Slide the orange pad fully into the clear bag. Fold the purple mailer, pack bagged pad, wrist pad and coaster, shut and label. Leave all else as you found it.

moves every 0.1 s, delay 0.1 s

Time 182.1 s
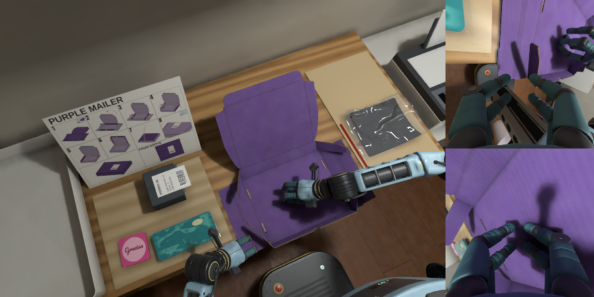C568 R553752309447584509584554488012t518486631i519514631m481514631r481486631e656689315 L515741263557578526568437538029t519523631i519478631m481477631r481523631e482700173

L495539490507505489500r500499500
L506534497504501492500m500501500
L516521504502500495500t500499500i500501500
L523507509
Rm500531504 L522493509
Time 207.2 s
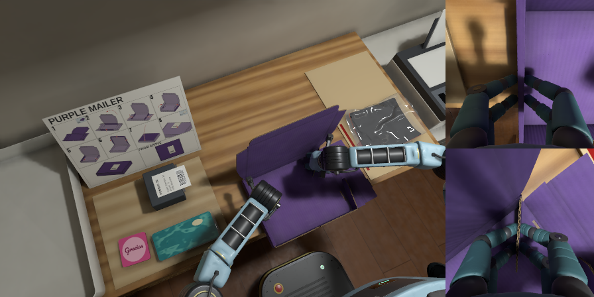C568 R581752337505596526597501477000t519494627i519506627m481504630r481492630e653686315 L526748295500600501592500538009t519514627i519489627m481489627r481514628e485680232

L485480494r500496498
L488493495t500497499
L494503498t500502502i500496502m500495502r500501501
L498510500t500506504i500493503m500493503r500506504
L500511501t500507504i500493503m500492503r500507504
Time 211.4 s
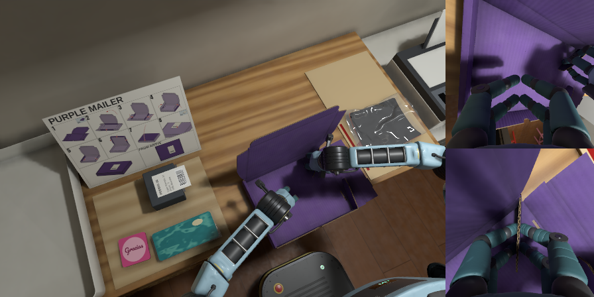C568 R581752337505596526597501477000t519494627i519506627m481504630r481492630e653686315 L548739302532590529568457559002t519510629i519492628m481492628r481508628e483681228

L538528520505499494500
L524528512i500495502
R502513500496500499500 L512525506
L504519503
Lr500501500
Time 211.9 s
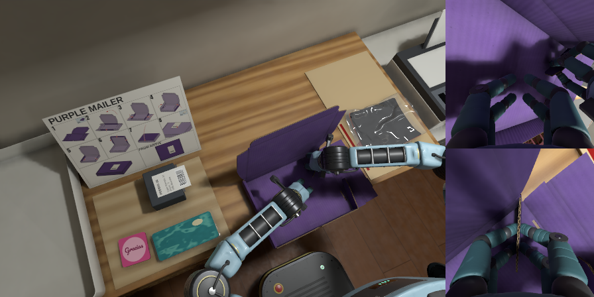C568 R581752337505596526597501477000t519494627i519506627m481504630r481492630e653686315 L562749310539585535563448558011t519514631i519487631m481487631r481513631e489684239

L500505501
hold
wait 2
L501504501
L501507501i500498501
L501509501m500498501
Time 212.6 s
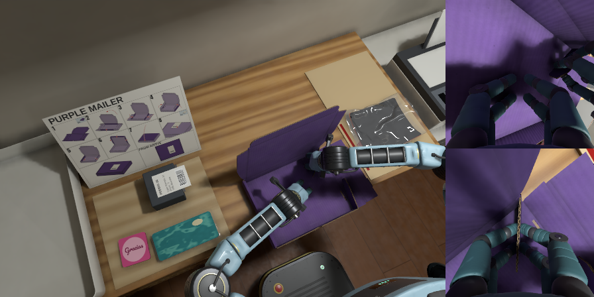C568 R581752337505596526597501477000t519494627i519506627m481504630r481492630e653686315 L563752311539585536562447557010t519514631i519487630m481487631r481514631e489686240

L501509501m500496501
L501509502i500495502
R502514500 L501510502i500493503m500493503
Li500491504m500491504
L501510502i500489504m500490504
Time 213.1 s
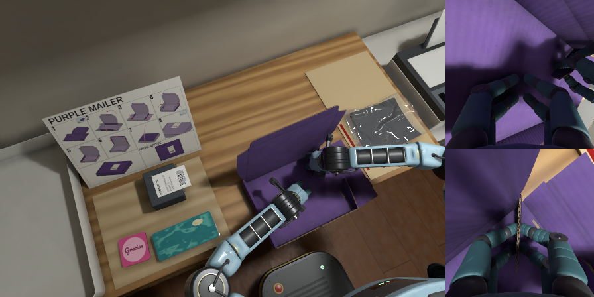C568 R581752337505596526597501477000t519494627i519506627m481504630r481492630e653686315 L562753310539585536562447557006t519514631i519492629m481491628r481514631e488686240

Li500487505m500488505
Li500486505m500486505
Li500484506m500484506
Li500483506m500483506
Li500481506m500482506
Li500480506m500480506
Rt500521489i500469480m500467474r500534474 L501511502i500479506m500479506
Rt500516492i500475486m500473481r500528481 L501512502i500478506m500478506
Rt500508497i500487494m500485492r500515492 Li500477507m500477507
Rt500500499i500500499m500499500r500501500 Li500476507m500476507
R502512501t500498500i500502500m500502500r500498500 Li500474507m500474507
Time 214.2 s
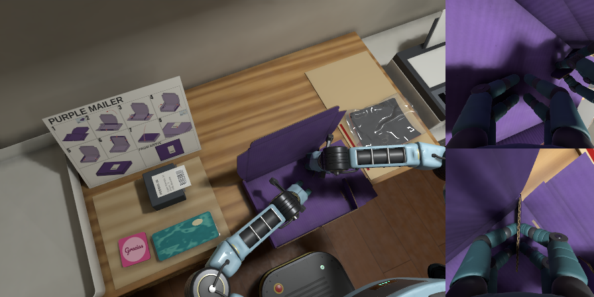C568 R581752337505596526597501477000t519493628i519506627m481505630r481492630e653687315 L562753310539584537562446557006t519514631i519492629m481492629r481514631e488686240

R502507501t500498500i500503500m500503500r500497500 L501513502i500473506m500473507
R501497500t500499500 L501513502i500472506m500472507
R501483500 Li500471506m500471507
R501470501i500499500m500502501 L501512502i500470506m500470506
R501462501i500498500m500501500 Li500469506m500470506
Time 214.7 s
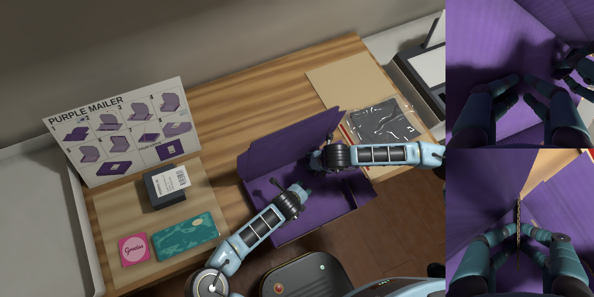C568 R581751337506597523597500477003t519490628i519509627m481508630r481489630e653686315 L562753311540584536562446557007t519514631i519491629m481491629r481514631e488686239

R508464500497496503500 L501511501i500469506m500469506
R521470498494488510500t500502500i500498500m500499500 Li500469506m500469506
R534477496490480517500t500500501i500501501m500504500r500498500 Li500468505m500468506
R544482495487474522500t500497502i500504503m500505501r500497501 Li500468505
R549485494486472524500t500496502i500506503m500505501 Li500468505m500468505
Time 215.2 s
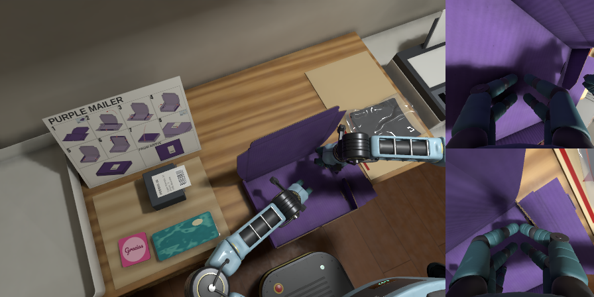C568 R587737336494598518599508488000t519491628i519507627m481509630r481488630e665683313 L563752311540584536562446557009t519514631i519488631m481488631r481514631e488686239

R550486494486471525500t500496502i500505503 L499512500
R549488495485471525500 L499512500i500468504m500468504
R547491496485470525500i500502501 Li500468504m500468504
R544502499486475525500t500501499i500498499m500497499r500503499 L499512500i500468504m500468504
R539519502488483525500t500505498i500493497m500491497r500508497
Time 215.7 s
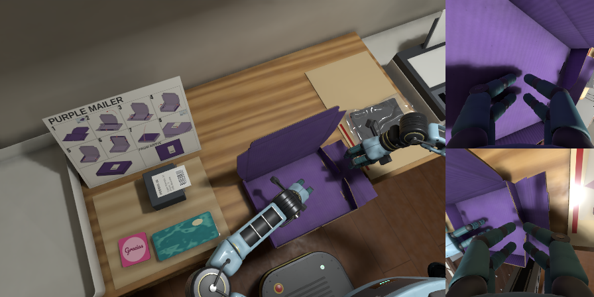C568 R606730332458590488587543523010t519486631i519513631m481513631r481486631e694692302 L563752311540584536562446557011t519514631i519486631m481486631r481514631e488686239

R534536506490491524500t500502499i500497499m500496499r500503499
R530550509490496522500t500508497i500488495m500488495r500512495 L498512499
R523547508492499518500t500513494i500480490m500481489r500520490 Li500469503
R514531506t500499501i500501501m500500501r500500501 L498512499
R505514502t500499501i500501501m500499500r500501500
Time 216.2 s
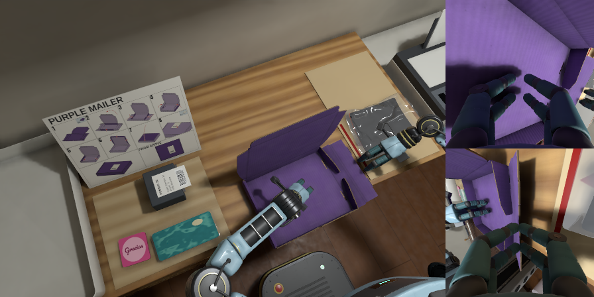C568 R620744334434568467562573526000t519493628i519504627m481505628r481494628e704701293 L563752311539584536562446557012t519514631i519486631m481486631r481514631e488686239

Rt500496502i500505503m500504502r500496502 L498512499
Rt500497502i500506503m500505502r500496502
Ri500505502r500496502 L498511499i500470503
hold
hold
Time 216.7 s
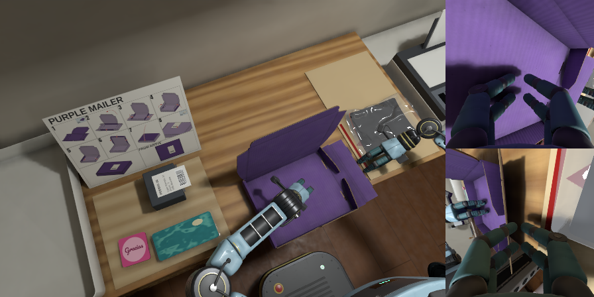C568 R622747334431565467560576525006t519488631i519510631m481510631r481490631e705701292 L563752311540584536562446557013t519514631i519485631m481485631r481514631e488686239

R498500500 Li500471503m500471503
R496500500
Li500472503
Lm500472503
hold
Li500473503m500473504
